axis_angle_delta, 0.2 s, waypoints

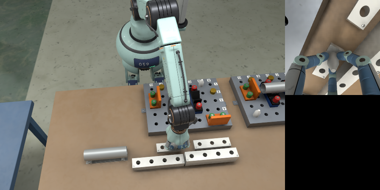R 589 66 34, 1 0 -100, 100 0 1, 20, tips 0 -17 146, 16 10 146, -15 9 146. Base. Camera 982 -89 961, -59 4 -81, 10 99 -3

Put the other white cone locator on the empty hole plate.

position: 0.0 0.0 0.1; gripper: 0.5; thumb: 0.0 0.6 -0.3; index: -0.7 -0.4 -0.3; middle: 0.8 -0.5 -0.4
base: 0.0 0.0 0.0
